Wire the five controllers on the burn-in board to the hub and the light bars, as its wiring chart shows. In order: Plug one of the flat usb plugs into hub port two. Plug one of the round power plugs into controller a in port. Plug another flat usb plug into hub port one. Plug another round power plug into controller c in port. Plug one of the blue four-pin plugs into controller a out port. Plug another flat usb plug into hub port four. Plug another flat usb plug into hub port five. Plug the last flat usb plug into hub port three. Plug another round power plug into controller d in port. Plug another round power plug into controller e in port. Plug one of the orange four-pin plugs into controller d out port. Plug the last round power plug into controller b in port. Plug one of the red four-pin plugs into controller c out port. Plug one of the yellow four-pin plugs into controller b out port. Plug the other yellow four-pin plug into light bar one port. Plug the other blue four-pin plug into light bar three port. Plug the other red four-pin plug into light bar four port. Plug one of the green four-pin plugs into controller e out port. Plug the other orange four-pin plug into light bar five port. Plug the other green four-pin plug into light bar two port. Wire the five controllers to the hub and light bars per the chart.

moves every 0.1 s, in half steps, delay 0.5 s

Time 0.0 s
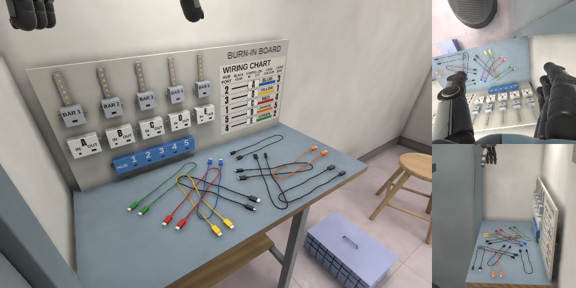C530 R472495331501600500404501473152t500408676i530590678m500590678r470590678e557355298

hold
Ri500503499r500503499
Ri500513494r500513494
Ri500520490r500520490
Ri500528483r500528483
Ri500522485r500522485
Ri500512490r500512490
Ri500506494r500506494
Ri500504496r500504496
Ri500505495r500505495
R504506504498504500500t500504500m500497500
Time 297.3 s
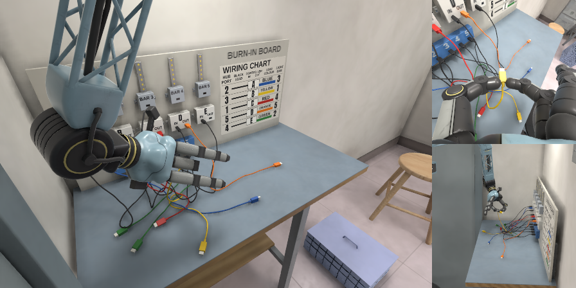C530 R476580366538564567591487461008t500482658i530609669m500513660r470609669e506436335

R424500562498450504500t500516490i500498501m500477485r500498501
R436508556498460504500m500476484
R452518548498472504500
R468524540500484502500t500517489i500498501m500475483r500498501
R480526532500492502500t500517488i500498502m500474482r500498502
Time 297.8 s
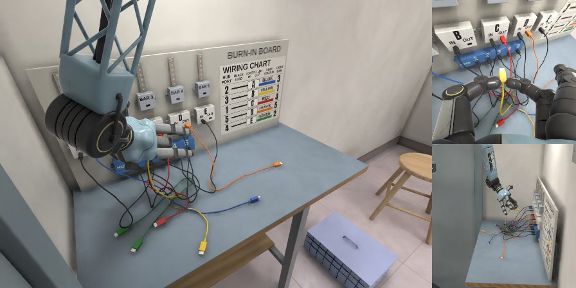C530 R451578383499565576599489511008t500482659i530606670m500513660r470606670e508432335

R486522522
R492512516t500518488i500498502m500473481r500498501
R496506508t500519488i500496502m500471480r500497502
Rt500516490i500496502m500475484r500495502
R500500502i500496502r500494503
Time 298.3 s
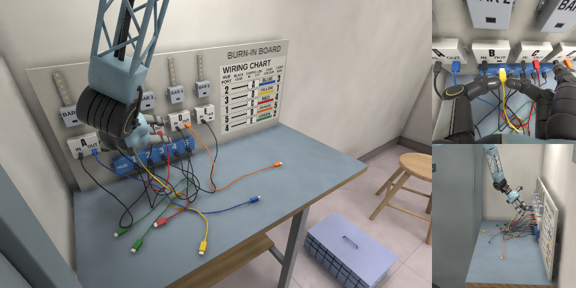C530 R435581397475566571591490541007t500482659i530604671m500513660r470604671e511436340

Rt500519488i500496502m500472481
Rt500521486m500469478r500495502
Rt500522485m500468476r500497501
Rt500523485m500467475
Rt500523484m500466474
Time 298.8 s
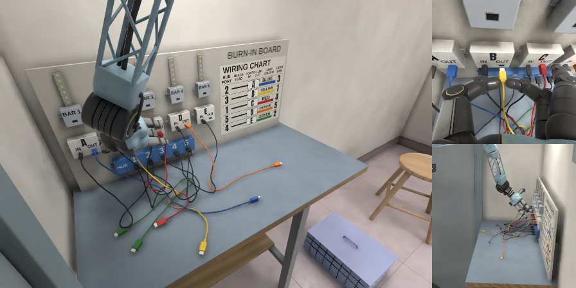C530 R432584400474566571590491542007t500482659i530600674m500513661r470602673e511441341

hold
R498500502t500524483i500499500m500465473
R498500506500498500500
R496500508
R496500508
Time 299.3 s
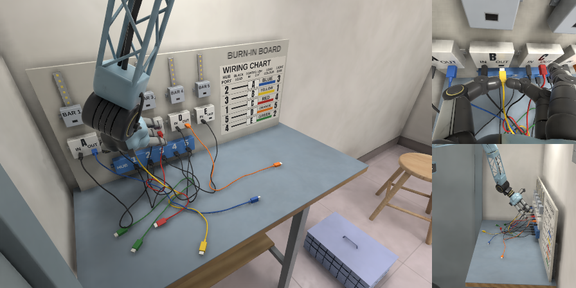C530 R432584400474566571591491542007t500482659i530596676m500513661r470596675e511441341

R496500508
R496500508i500499500m500464472r500499501
R496500510
R496500510
hold
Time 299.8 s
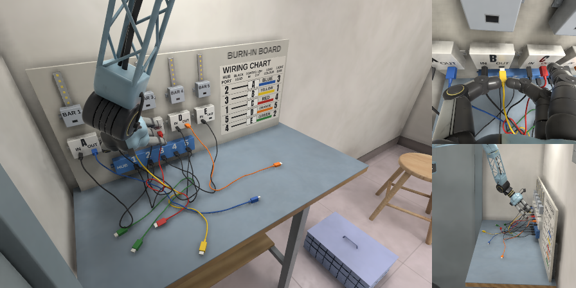C530 R432585401474566571590491542007t500483660i530595676m500513661r470596675e511441342

R498500508
hold
hold
R496502512
R496504518
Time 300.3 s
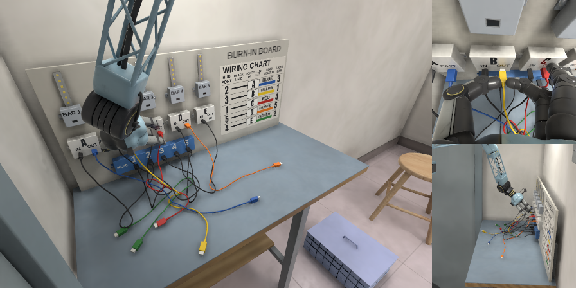C530 R431585402474566571590491542007t500483660i530594676m500513661r470596676e511442342

R494504520500500502500
R492504524
R490504524498502504500
R490504526498504506500
R490504526498506506500
R490504524498506506500
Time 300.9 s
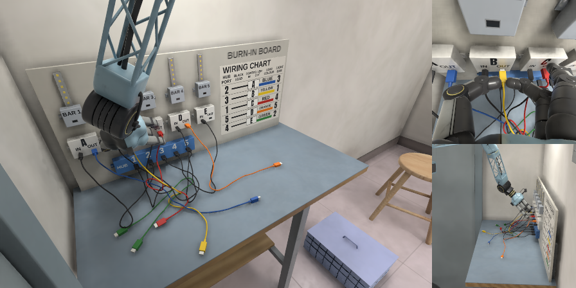C530 R431585402473566570590492542007t500483659i530594676m500513661r470596676e511442342

hold
hold
R494504522
hold
hold
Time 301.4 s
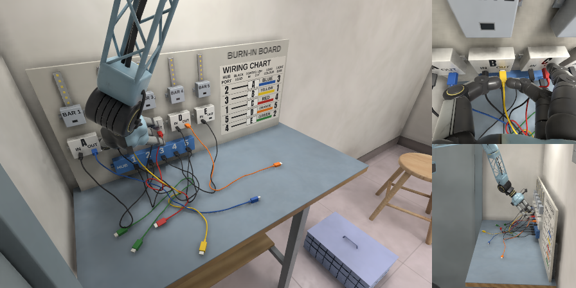C530 R430585403472567569591497541007t500483659i530594676m500513661r470596676e513442344

R494504520502506500500
R494504522502510500500
hold
R494504522
hold
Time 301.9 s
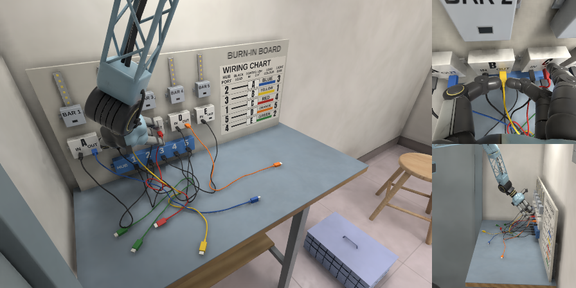C530 R430585403472567569592498540007t500483659i530594676m500513661r470596676e513443344

hold
R498502510
R500500502i500501500m500464472
R500500500t500518488i500508496m500472480r500506497
R500500502500502500500t500506495i500517491m500490492r500517490
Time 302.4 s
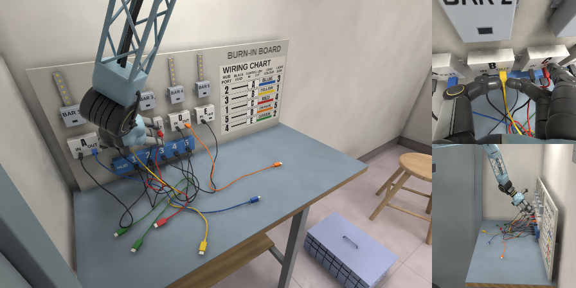C530 R430585403474567570593498536007t500483659i530594676m500514661r470596676e512443343

Rt500498499i500522487m500503498r500523485
Rt500496499i500517489m500505498r500523483
Rt500496499i500514490m500506499r500514490
R502502498i500510492m500504500
Rt500497500i500506495m500501500r500502498
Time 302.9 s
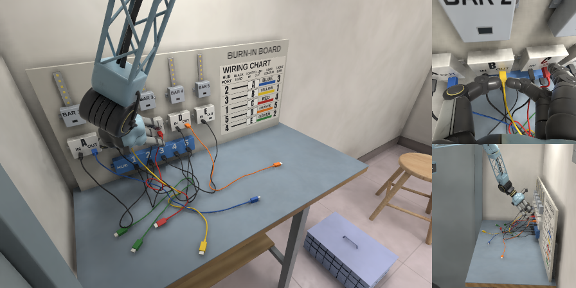C530 R430584403475567570593498536007t500483659i530598674m500513662r470599675e512443343

R500500498t500497500m500501500
R504492494t500495500i500502498m500502500
R508482486t500495501r500501499
R514470476500496500500t500498501
R520466466500492500500t500500501
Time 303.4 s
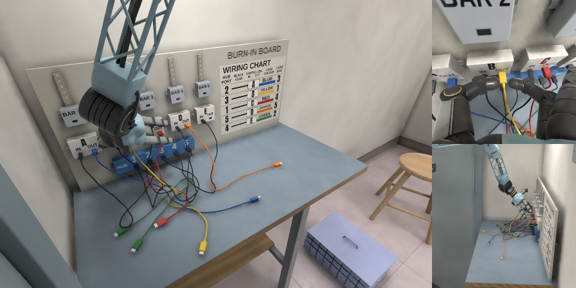C530 R430584404475567570594498535016t500480657i530624658m500519660r470624657e512443343

R528468458500480500500t500502500
R534476448500468498500
R540488444500458496500t500501500
R542496440500450496500
R542500440500446498500
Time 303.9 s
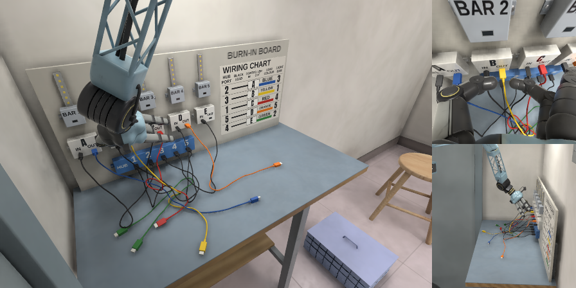C530 R432580400473567570593498537022t500475658i530623659m500520660r470625657e513438343

R542502440500444498500
R546504442500444498500
R548510444500442498500
R552516452502442500500
R556522458502442500500
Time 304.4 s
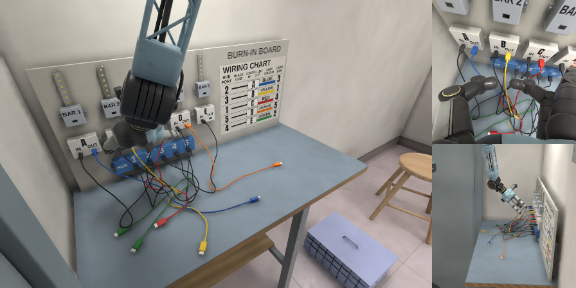C530 R441576385453567557574495567020t500477658i530623659m500521660r470625657e523426347

R556528464500444500500
R556528468500446500500
R554530470500446500500
R548526474500452500500
R542524480500460500500
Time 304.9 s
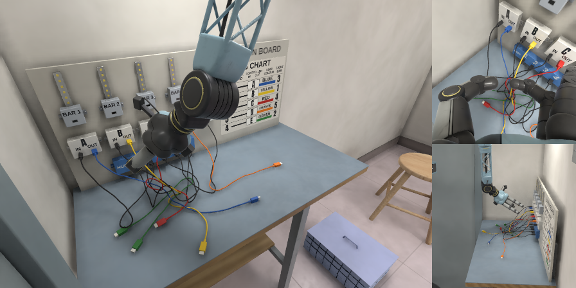C530 R453578369432568529532492594020t500477658i530623659m500521660r470625657e542424361

R538522480500464500500
R534520482500468500500
R530514488500474500500
R524514490500478500500
R520514492500480500500
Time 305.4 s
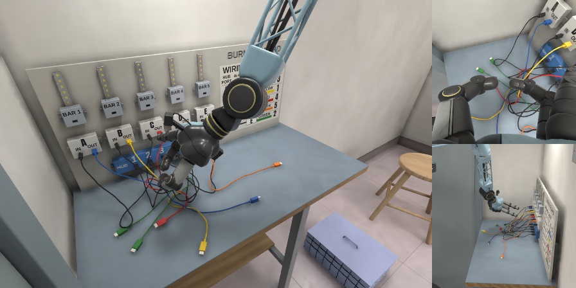C530 R466584360427568499490490599020t500477658i530623659m500521660r470625657e570436376

R520512494500482500500e624630496
R522508494500482500500e594608488
R520510488500480500500e572592484
R526518482502472500500e566596478
R536522478502464500500e558596474
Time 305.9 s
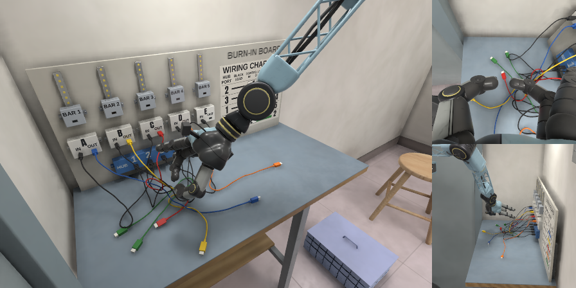C530 R474590355431569479462489592020t500477658i530623659m500521660r470625657e599456383

R542526474502458502500
R542534470502450502500
R540544472502444500500
R530554480502442500500e460562490
R516560488502446500500
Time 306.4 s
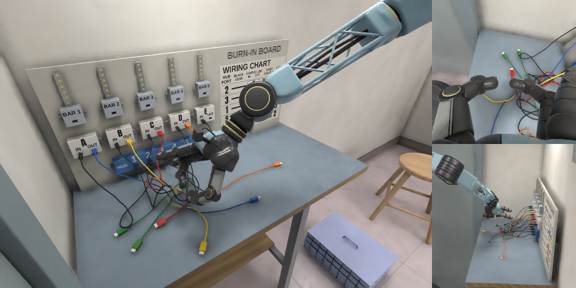C530 R480592352436569468446488583020t500477658i530623659m500521660r470625657e623484380

R506556492502456498500e424522506
R500542498502468498500e428498512
R498526502502480498500e450490510
Re474494506
R500504500500498500500
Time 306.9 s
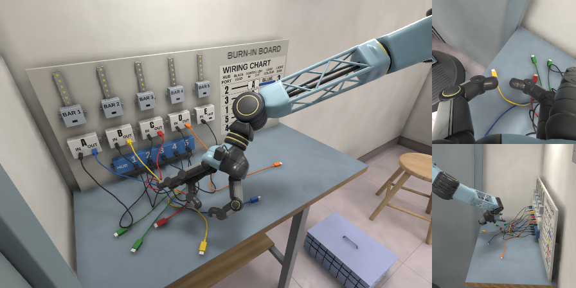C530 R491604345458569441412485545020t500477658i530623659m500521660r470625657e626504375

hold
hold
R498500498
R498508492500502500500
R496518484500506500500
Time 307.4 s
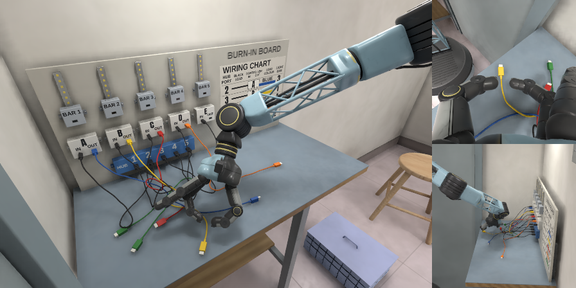C530 R492611344471570434405485526020t500477658i530623659m500521660r470625657e612507376

R492526476500508498500
R492532474500508498500e490506498
R494530480500506500500e486498502
R496524488500506500500e488496502
R498520494e492502500
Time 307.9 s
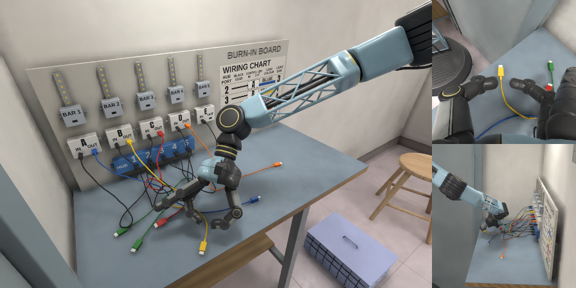C530 R491613343470569434405485527020t500477658i530623659m500521660r470625657e612508376

R498516496e494506498
R500510498r500498502e496506498
R502506498r500498502e496502500
hold
hold
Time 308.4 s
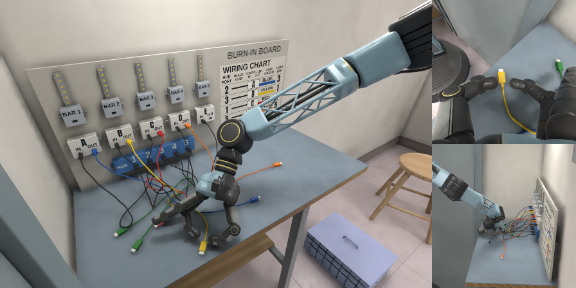C530 R490620338467569436407486533020t500477658i530623659m500521660r470625656e609509375

Rr500497503
Rr500497504
Rt500501501i500502498m500499500r500496504
Rt500504501m500495500
Rr500497503
Rt500504500m500495500
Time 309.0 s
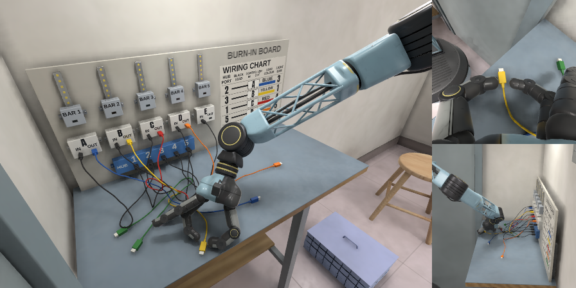C530 R490622337466570437407485533020t500477657i530623659m500521660r470628654e609510375

R500504498t500504500m500495500
Rm500495500
Rt500503500m500495500
Rt500502498i500501499m500495497r500496504
Rr500495505
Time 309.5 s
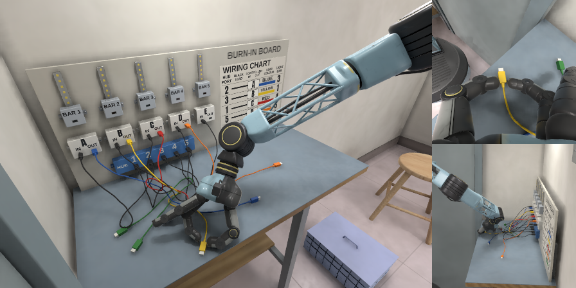C530 R490622338466570437407484533013t500481658i530622659m500517660r470627655e610510375

R500500500i500500499r500494505
R500494500i500500499
R502488502t500504498i500500499m500494498r500494505
R502480504498500498500t500505498i500502498m500493497r500493506
R498470506498506498500
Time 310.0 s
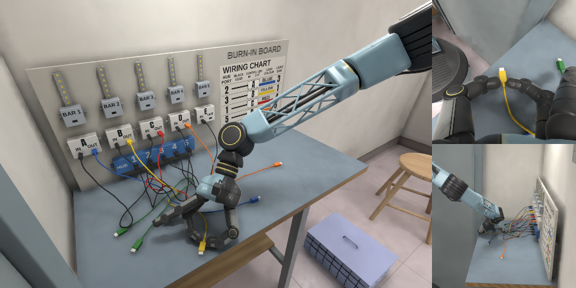C530 R490621338466570437407485533008t500482658i530621660m500514660r470627655e609510375

R494462506498514500500t500506497i500503497m500492496r500494505
R490452504498528500500i500502498m500491495r500493505
R486444504498540500500t500507497i500501499m500490495r500493505e548454508
R484438502500546500500t500507496i500501499m500489494r500493505
R482438502500548502500t500508496m500488494r500494504
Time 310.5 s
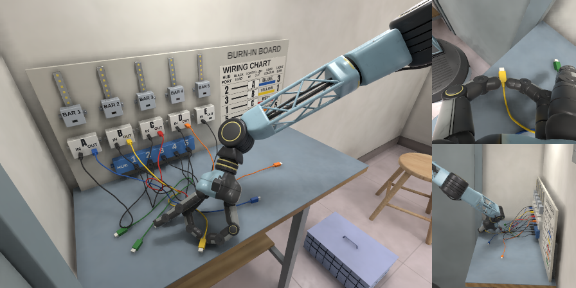C530 R490618338466570437407485534008t500482658i530615665m500513660r470620661e610508376

R482446500500544502500m500487493
R486458500500534502500t500509495r500498501e486420514
R488464500500528502500i500505496m500486492r500501500e472422512
R488466498498528502500m500485491r500501499
R488466496498528500500t500510494i500506496m500484491r500501499
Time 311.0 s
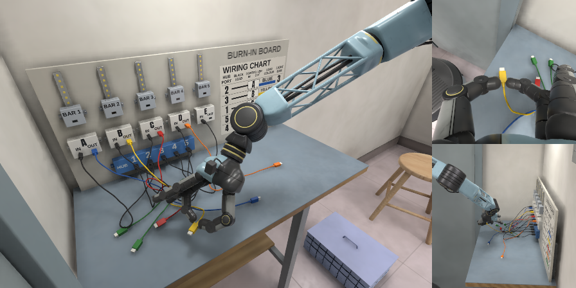C530 R486604340448570450422486561008t500482658i530611668m500513660r470611668e618495379

R484464498500528500500
R484464502500528500500t500511494m500483490e404392492
R484466502500528500500e424416488
R480464506500532500500t500512493m500482489r500499501e414420480
R464456512500542500500e388410468
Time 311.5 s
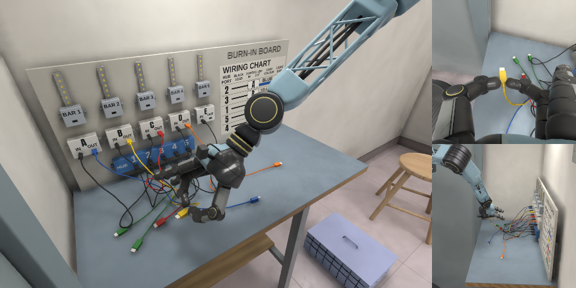C530 R482594340435569468445486583008t500482658i530610669m500513660r470609669e611471383

R444450520502550498500t500513492i500501499m500480488r500498501e372410456
R430450530502554498500e370420448
R418454538500554498500m500479487r500498501e372432442
R410456542498554498500t500514491i500501499m500478486e374442434
R406458544500554498500
